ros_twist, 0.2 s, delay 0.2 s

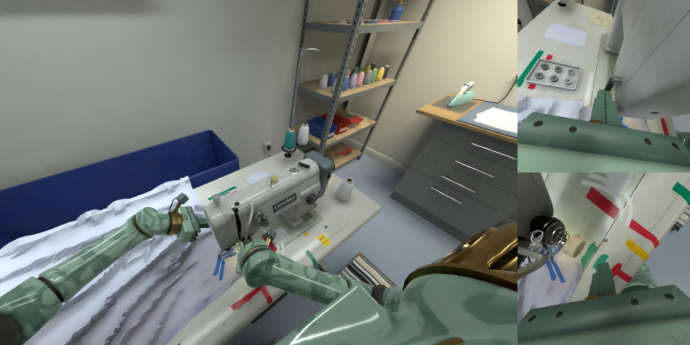R 312 -138 68, 23 -12 -96, -62 -79 -5, 0. L 508 -63 120, 1 -82 -58, -100 -5 5, 0. Base. Head -28 42. Camera 123 -39 673, 66 -35 -67, -47 -88 0

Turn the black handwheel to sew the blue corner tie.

right_twist: {linear: {x: -0.013, y: -0.191, z: 0.047}, angular: {x: 0.30, y: 0.11, z: -0.19}}
right_gripper: {position: 0.000}
left_twist: {linear: {x: 0.000, y: 0.000, z: 0.000}, angular: {x: 0.00, y: 0.00, z: 0.00}}
left_gripper: {position: 0.005}
cmd_vel: {linear: {x: 0.000, y: 0.000}, angular: {z: 0.00}}
head: {pan: 0.00, tilt: 0.00}
